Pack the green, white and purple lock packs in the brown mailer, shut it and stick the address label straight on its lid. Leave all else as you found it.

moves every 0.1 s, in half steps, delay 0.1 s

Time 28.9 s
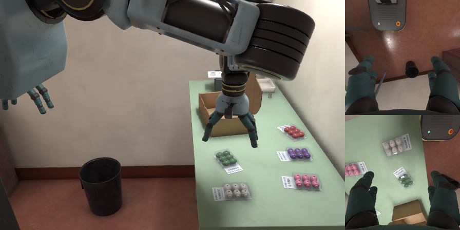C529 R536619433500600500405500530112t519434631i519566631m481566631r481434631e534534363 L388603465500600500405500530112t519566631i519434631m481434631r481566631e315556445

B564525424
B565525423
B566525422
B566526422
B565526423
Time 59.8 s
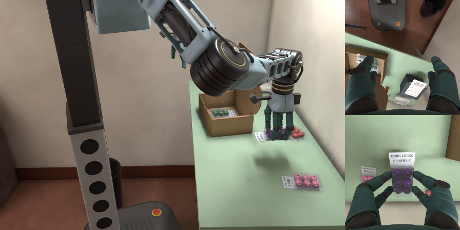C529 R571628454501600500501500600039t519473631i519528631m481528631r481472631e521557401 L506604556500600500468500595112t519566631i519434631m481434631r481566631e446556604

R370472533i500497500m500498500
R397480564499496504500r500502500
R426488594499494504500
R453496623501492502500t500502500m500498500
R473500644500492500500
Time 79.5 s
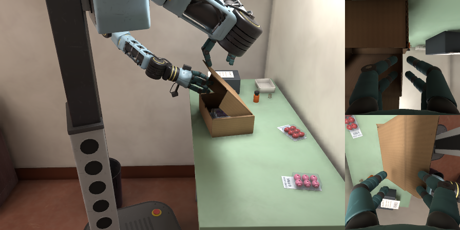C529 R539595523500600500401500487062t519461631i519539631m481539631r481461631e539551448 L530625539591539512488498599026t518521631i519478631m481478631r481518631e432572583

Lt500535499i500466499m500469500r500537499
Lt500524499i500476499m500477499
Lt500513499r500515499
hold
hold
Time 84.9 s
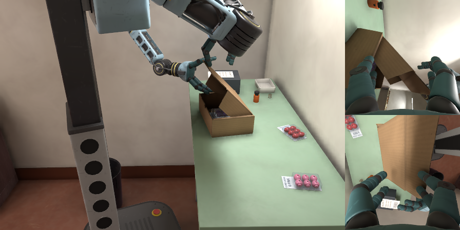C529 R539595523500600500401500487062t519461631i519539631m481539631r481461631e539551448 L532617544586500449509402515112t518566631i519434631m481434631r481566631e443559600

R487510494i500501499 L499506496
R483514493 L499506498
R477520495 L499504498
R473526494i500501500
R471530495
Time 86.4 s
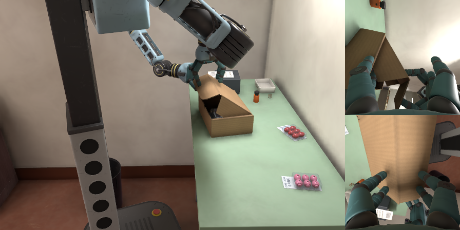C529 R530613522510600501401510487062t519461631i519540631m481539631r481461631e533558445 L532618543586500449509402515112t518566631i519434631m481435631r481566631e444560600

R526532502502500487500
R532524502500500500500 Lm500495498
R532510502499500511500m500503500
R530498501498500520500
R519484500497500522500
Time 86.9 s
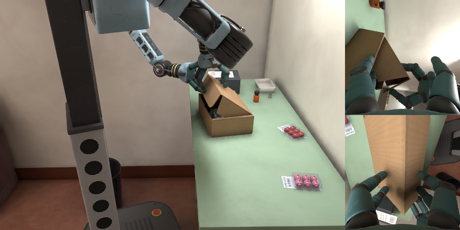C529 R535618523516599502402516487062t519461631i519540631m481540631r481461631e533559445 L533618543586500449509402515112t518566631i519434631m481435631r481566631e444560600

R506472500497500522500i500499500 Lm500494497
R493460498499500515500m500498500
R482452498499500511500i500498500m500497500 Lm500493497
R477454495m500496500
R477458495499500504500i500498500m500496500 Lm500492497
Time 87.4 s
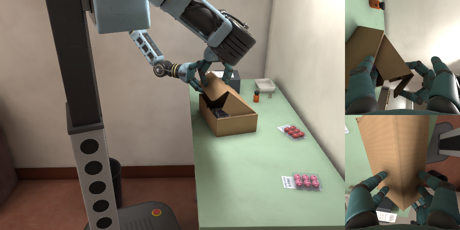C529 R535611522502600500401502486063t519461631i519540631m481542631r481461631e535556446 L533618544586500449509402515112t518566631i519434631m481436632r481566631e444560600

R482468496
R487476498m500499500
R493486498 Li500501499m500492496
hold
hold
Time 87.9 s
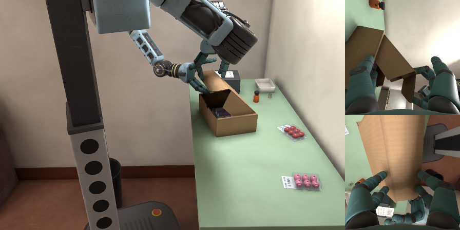C529 R532606522500600500401500486061t519461631i519539631m481539631r481461631e536556446 L533618544586500449509402515112t518566631i519434631m481435632r481566631e444560600

Lm500491496
Li500499501
hold
L497502499500498500500t500497501i500506502m500501501r500496502
L497502499500496500500t500491503i500516504m500513504r500486504
L496498499500494500500t500483504i500529504m500526505r500474505
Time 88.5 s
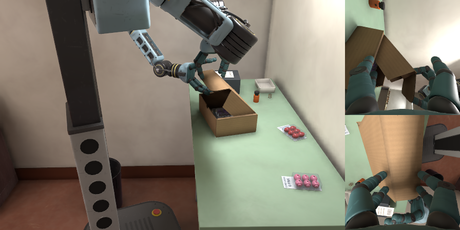C529 R532606522500600500401500486061t519461631i519539631m481539631r481461631e536556446 L533618544586500450509402515112t518566631i519434631m481435632r481565631e444560600

L491492499502492499500t500478504i500536503m500536504r500465504
L487490504503492501500i500527500m500528501r500473501
L481486513503494501500t500513496i500479496m500481495r500519495
Ri500501500m500501500 L486484522506500504500i500469495m500470492r500530493
L498480530511506507500m500466490r500529494
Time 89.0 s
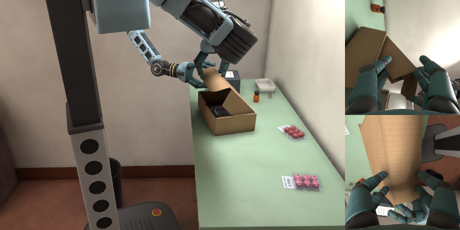C529 R532606522500600500401500486061t519461631i519538631m481539631r481461631e536556446 L531617545589501454509401515064t518546636i519466636m481461636r481536636e441560600

L525478532516514511500m500487495r500512496
L556480528522522516500m500499500r500503499
L587480519528528520500m500505502
L612482513533530523500
L627484502537532523500e639438517
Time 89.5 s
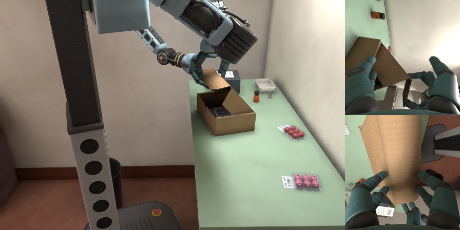C529 R532606522500600500401500486061t519461631i519539631m481539631r481461631e536556446 L538613550582515445518402501109t518563631i519437631m481435630r481563631e445551607

L633488493540534525500e673416501
L630492484543536521500e690400476
Rm500500501 L622498474542534520500e684404445
L602508459539530514500
L576520443532524513500
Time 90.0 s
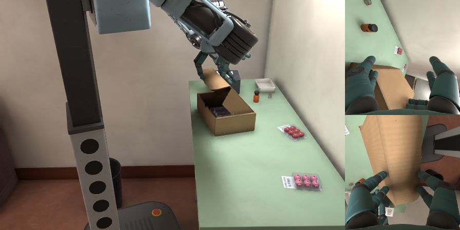C529 R532606522500600500401500486062t519461631i519539631m481540631r481461631e536556446 L564613548562543434530410469110t518563631i519437631m481437631r481563631e479536605

L547532432522518509500
L522538427515510506500
L506538435
L495530449
Rm500500499 L492522465
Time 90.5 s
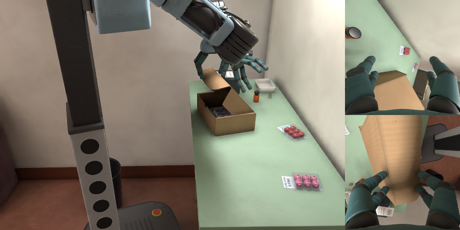C529 R532606522500600500401500487062t519461631i519539631m481539632r481461631e536556446 L575620535550557435531418452110t518563631i519437631m481437631r481563631e497533590

L490512478
L491506486
L491502492
hold
hold
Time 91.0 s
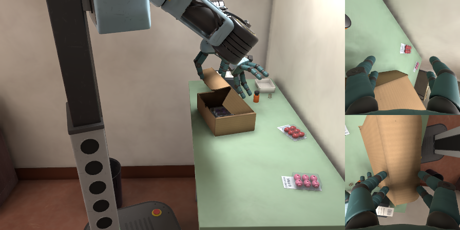C529 R532606522500600500401500486062t519461631i519539631m481539631r481461631e536556446 L574623530550557435531418452110t518563631i519437631m481437631r481563631e497536588

hold
R496504499500498500500 L496498499
R494508502500496500500 L495498497
R492520503501494496500 L493498498
R493528504501492491500 L491498497
R496538506503490484500i500499500
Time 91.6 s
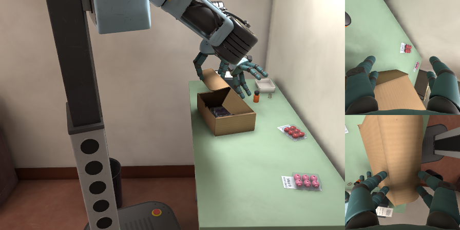C529 R531607522500600500401500485062t519461631i519540631m481539631r481461631e535556446 L573623530550557435531418452110t518563631i519437631m481437631r481563631e497537589

R500544506504492480500 L491500499
R508548504505494477500 L493500498
R514548504505496477500m500498501
R518544502504498482500
R518542502504500486500t500500499i500496500m500496501 Lm500498500
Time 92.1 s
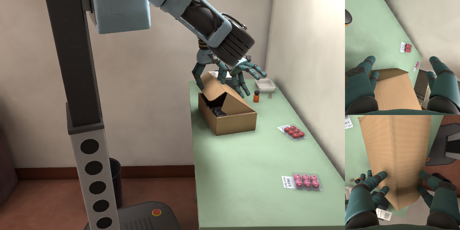C529 R532616524514599503403514480064t519461631i519542631m481542631r481461631e534558446 L572623530550557435530418451110t518563631i519437631m481438631r481563631e496537589

R513540502503500489500i500495500m500495500
R508538499503500491500t500502500r500504500 Lm500497499
R504536499503500489500t500505500i500490499m500490499r500509499
R501532497503502491500i500489500
R499526498501502491500i500492500m500492500r500503501 Lm500496498
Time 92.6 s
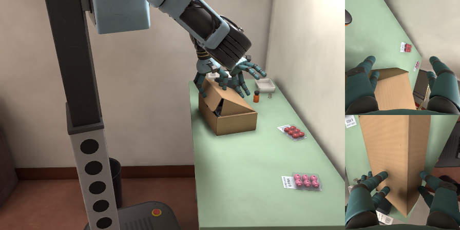C529 R534623524524597505405525480062t519464630i519542631m481542631r481465630e532560446 L572623530550557435530418451110t518563631i519437631m481439632r481563631e496537589

R499518498t500499501i500495500m500495500r500499501 Lm500495498
R499512498t500498501i500497500m500497500r500497501
Rt500497501i500498500m500498500 Lm500494498
Ri500498500m500498500r500496501
Rt500497500i500498500m500498500 Lm500493498
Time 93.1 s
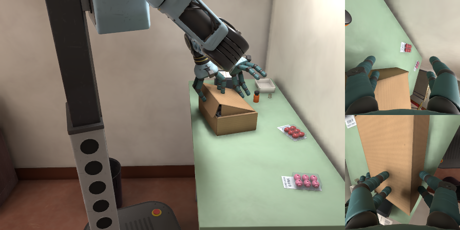C529 R533626524529596506406529480060t519465631i519542631m481542631r481467630e531561447 L572623530550557435530418451110t518563631i519437631m481439632r481563631e496536589

Ri500498500m500498500r500496501
Lm500493498
Ri500498500m500498500 Lm500493497
R504500499500500500500t500500501i500499500m500499500r500499500 Lm500493497
R506500498t500501500i500501500m500501500
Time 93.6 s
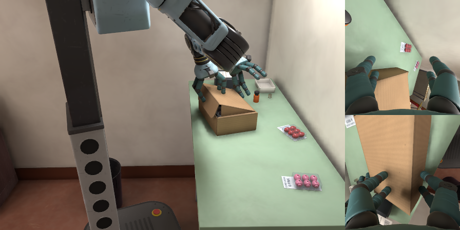C529 R533626524528596506406529480064t519463631i519544631m481544631r481467630e531561447 L572623530550557435530418451110t518563631i519437631m481438632r481563631e496536589

R506496500t500499500i500501500m500501500r500497500 Lm500492497
R508490499499500503500
R511486501499500504500
R511482501498500507500r500499500 Lm500492497
R513482502497500511500
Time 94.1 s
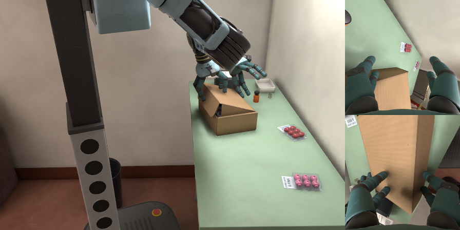C529 R535625524527596506406527480069t519462631i519548631m481548631r481464630e532560447 L572623530550557435531418451110t518563631i519437631m481438632r481563631e496536589

R515480501496500514500i500496501 Lm500492497
R515482501497500516500m500496501
R515484501497500516500i500495501m500495501 Lm500491496
R513488502498500513500i500494501
R509490501497500511500m500494501
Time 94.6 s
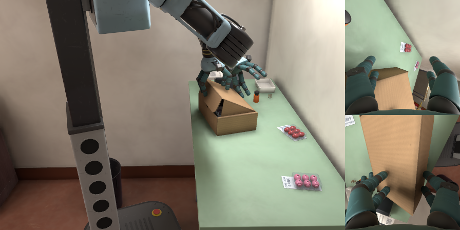C529 R537622525516599503404516479070t519462631i519548631m481549631r481464630e533558447 L572623530550557435531418451110t518563631i519437631m481437631r481563631e496536589

R506494500i500493500m500493500
Ri500493500
Ri500493500
Rm500494500
Rm500495501
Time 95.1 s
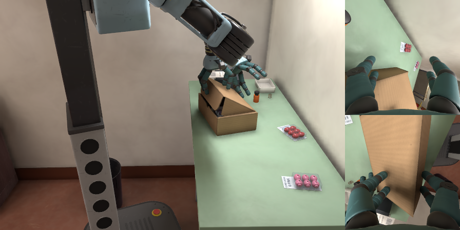C529 R538621525512599502403512478067t519462631i519546631m481546631r481464630e534558448 L572623530550557435531418451110t518563631i519437631m481437631r481563631e496536589

hold
hold
hold
R504502499501500502500
R506502500499500504500
R508506499
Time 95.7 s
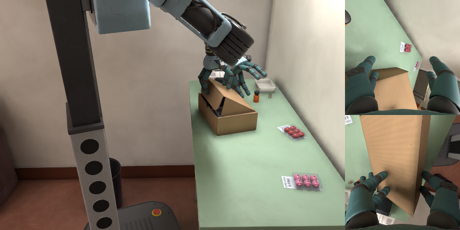C529 R538621525512599502403512478067t519462631i519545631m481546631r481464630e534558448 L572623530550557435531418451110t518563631i519437631m481437631r481563631e496536589

R509508501500500500500i500495501
R506514500501500496500
R504518499503500491500m500496500
R499522498504500486500 Lm500491497
R497520497503500484500
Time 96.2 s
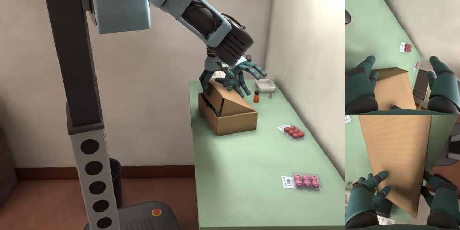C529 R539623525511599503403512478067t519462631i519545631m481546631r481464630e533558448 L572623530550557435531418451110t518563631i519437631m481437631r481563631e496536589

R495518497502500487500i500495500
R497514499503500489500
R499510498
Rm500497500
hold
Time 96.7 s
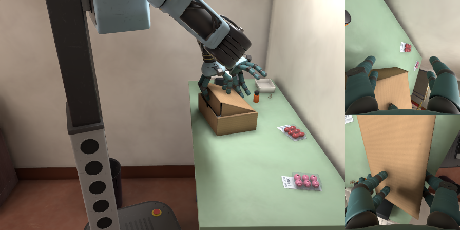C529 R538627525520598505405520478066t519462631i519545631m481545631r481464630e532559447 L572623530550557435531418451110t518563631i519437631m481437631r481563631e496536589

Ri500496500 Lm500492496
Rm500498500
hold
Rt500499500i500497500r500499500 Lt500498500i500503500m500495497r500498500
R499502498m500498500 L497502499t500489500i500513500m500510500r500488500
R497502497500502500500m500499500 L498502501t500489500m500512500
R491502497499502503500 L502502499t500489500i500512500m500512500r500489500
R484504497499500504500 L504500501t500490500i500512500m500512500r500489500
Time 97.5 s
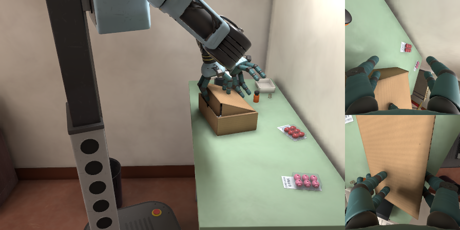C529 R538627525520598505405521478068t519461631i519545631m481546631r481463630e532560447 L572623530550557435531418451092t518554632i519446631m481444631r481555631e496536589

R478506497499500509500 L504496505t500489500i500512500m500512500r500489500
R475508496498500513500i500497501 L499490511t500490500i500512500m500512500r500489500
R478510497496500520500t500501500r500502501 L493484523t500490500i500512500m500512500r500489500
R484516497494500527500t500504500i500493500m500494500r500507501 L486478534500498500500t500489500i500512500m500512500r500489500
R491518497494500532500t500508500i500489500m500489500r500512500 L477472546497496497500t500490500i500505500m500510500r500489500
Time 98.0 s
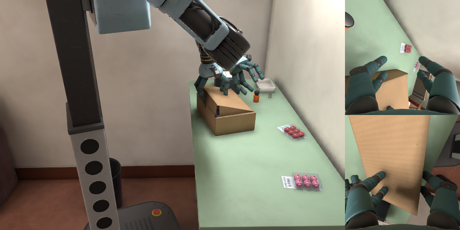C529 R534628525514599503403514478070t519458631i519545632m481546631r481460630e531560447 L572622532550557435531418452060t518539632i519463631m481461631r481540631e496535590

R495518497492500532500t500509500i500487499m500487500r500515499 L469466553493492492500t500495500i500505500m500505500r500495500
R497518499493500530500i500489499m500489500r500514499 L455460555484486484500i500501500m500501500
R497520499494500527500t500508500i500490500m500490500r500512500 L445456556477480476500t500494498i500510498m500508498r500492498
R497514499495500523500t500507500i500492500m500493500r500510500 L434454562471476470500t500499500i500502500m500502500r500498500
R497496499t500494501i500505500m500504500r500490501 L430450568467472465500
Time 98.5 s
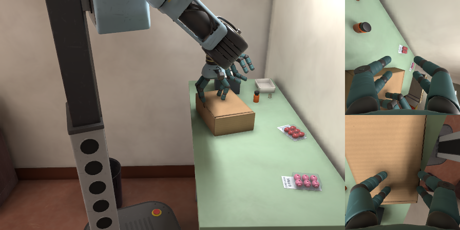C529 R533631524494600499403494478054t519465630i519535631m481536631r481470630e531560451 L564614544561546436527411462039t518528631i519473631m481472631r481529631e477538606

R496486495t500493501i500506500 L427458571470466466500
R502474493t500493501 L428470575476462472500i500498500e377528522
R514466485502500499500 L427488579483458480500
R527464474503500495500t499500500 L429506583490456491500
R541470459501500491500t500501500 L429522583496454499500
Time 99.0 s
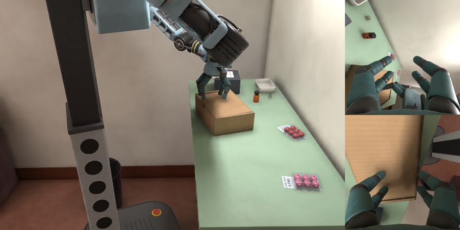C529 R534627524491600498403490478067t519457631i519540631m481540631r481459631e532559450 L551606558581522446515403483042t518529632i519471631m481471631r481529631e454543611

R550474449503500489500 L428532581497456505500
R557480443503500489500t500501500 L427542577498460507500
R562482441503500489500 L426548574499464511500
R564484440502500487500 L428554568500468513500
R564484439502500487500 L431556565500472513500
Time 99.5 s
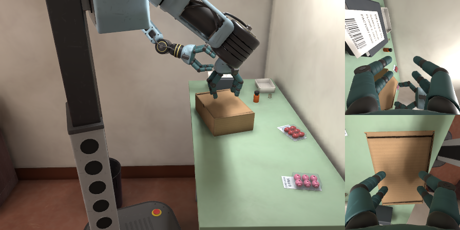C529 R545622514498600500402498478066t518459631i519540631m481541631r481459631e536556439 L536613576593524473522403491042t518529632i519471631m481471631r481529631e439542612

R559486442502500487500 L446556558500476513500
R552486449503500489500 L462552551499480511500
R541488459501500491500 L486546541499484509500
R530492471502500493500 L504540530500488506500
R517496482 L511530521500492506500
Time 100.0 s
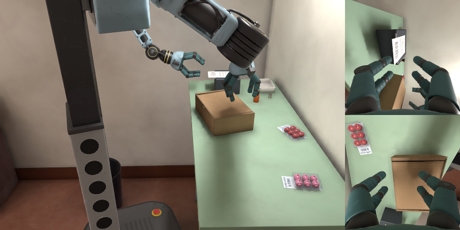C529 R557619503507600502403507478066t518459631i519540631m481541631r481459631e538552428 L526625589594532489531405496042t518529632i519471631m481471631r481529631e436543611

L511520513501494504500
R501498496 L507510508
hold
hold
hold
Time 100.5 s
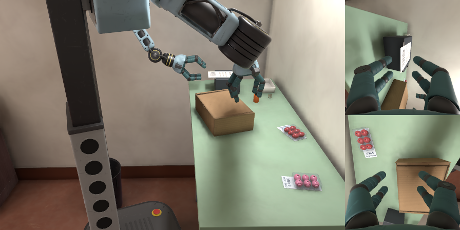C529 R560618501509600502403509478066t518459631i519540631m481541631r481459631e538552426 L528630592594534493534406497042t518529632i519471631m481471631r481529631e437546610

L505500496t500497500i500502500m500503500r500497500
L511502494t500494500i500505500m500505500r500494500
L519506494m500505500
L527508493t500494500i500505500m500505500r500494500
L534510493t500494500i500505500m500505500r500494500
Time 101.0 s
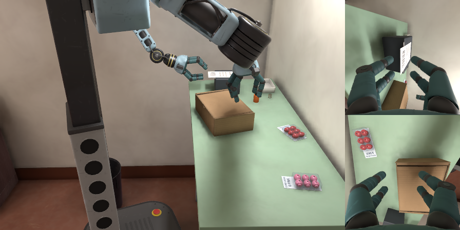C529 R560618501509600502403509478066t518459631i519540631m481541631r481459631e538552426 L530630592594534493534406497033t518524632i519475631m481476631r481524631e438547609

L535510492t500494500i500505500m500505500r500494500
L530510494t500494500i500505500m500505500r500494500
L521508495t500494500i500505500m500505500r500494500
L513504496t500494500i500505500m500505500r500494500
Lt500494499i500505500m500505500r500494499
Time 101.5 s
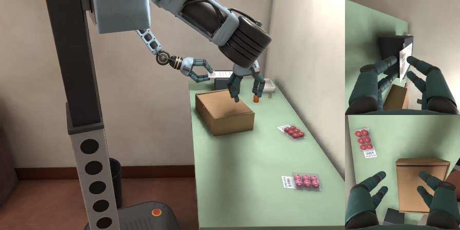C529 R560618501509600502403509478066t518459631i519540631m481541631r481459631e538552426 L537633591594534493534406497017t518515632i519482631m481483631r481516631e442551607

Lt500494499i500505500m500505500r500494499
Lt500494500i500505500m500505500r500494500
Lt500495500i500505500m500505500
Lt500496500i500505500m500505500r500496500
Lt500497500i500505500m500505500r500495500
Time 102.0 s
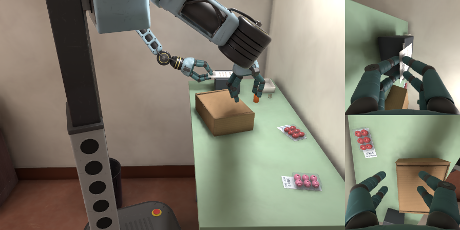C529 R560618501509600502403509478066t518459631i519540631m481541631r481459631e538552426 L537633591594534493534406497001t518506631i519489631m481490631r481508631e443552607

Lt500499500i500505500m500505500
Lt500498499i500502499m500503499r500498499
Lt500494497i500506497m500507496r500493496
Lt500491496i500510495m500511494r500489494
Lt500491495i500512494m500513493r500488493
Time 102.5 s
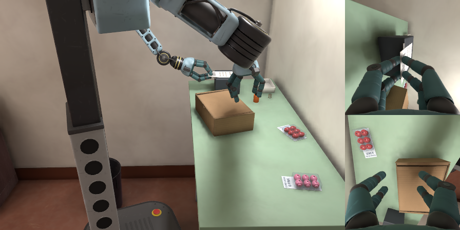C529 R560618501509600502403509478066t518459631i519540631m481541631r481459631e538552426 L537633591594534493534406497000t518505631i519491631m481492631r481506631e443552607

Lm500512494r500489494
Lt500492496i500511495
L497500499
hold
L497496499
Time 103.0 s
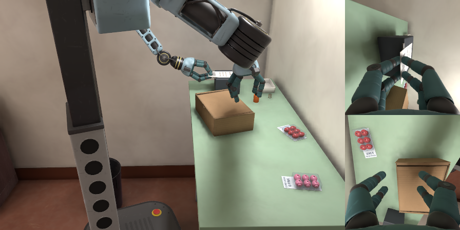C529 R560618501509600502403509478066t518459631i519540631m481541631r481459631e538552426 L537633591594534493534406497000t518504630i519492630m481493631r481505630e443552607

L497492499
L497482499
L497470499
L497456499
L496444499e487462523
